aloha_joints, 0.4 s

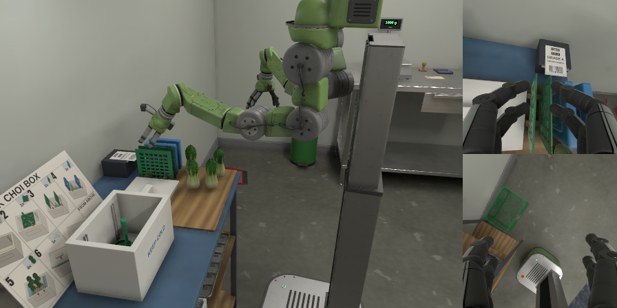R joints 46 -32 87 58 132 132 -134, 361 -486 187, 10 -11 -99, -77 -64 -1, 126, tips 18 -74 147, 18 74 147, -18 74 147, -18 -74 147. L joints -13 -5 71 39 18 -77 137, 686 71 199, 62 -8 -78, 13 -97 21, 30, tips 18 23 147, 18 -23 147, -18 -23 146, -18 23 146. Torso joints 821. Base. Camera -26 1199 759, 28 -86 -44, -95 -31 -1
[-0.230, -0.081, 1.231, 0.674, 0.311, -1.351, 2.397, 0.23, 0.018, 0.023, 0.147, 0.018, -0.023, 0.147, -0.018, -0.023, 0.146, -0.018, 0.023, 0.146, 0.802, -0.564, 1.526, 1.015, 2.300, 2.304, -2.336, 1.00, 0.018, -0.074, 0.147, 0.018, 0.074, 0.147, -0.018, 0.074, 0.147, -0.018, -0.074, 0.147, 0.821, 0.000, 0.000, 0.000]

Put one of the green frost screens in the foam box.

[-0.231, -0.091, 1.211, 0.678, 0.295, -1.320, 2.375, 0.10, 0.018, 0.014, 0.147, 0.018, -0.014, 0.147, -0.018, -0.015, 0.146, -0.018, 0.014, 0.146, 0.802, -0.564, 1.526, 1.014, 2.300, 2.304, -2.336, 1.00, 0.018, -0.074, 0.147, 0.018, 0.074, 0.147, -0.018, 0.074, 0.147, -0.018, -0.074, 0.147, 0.821, 0.000, 0.000, 0.000]
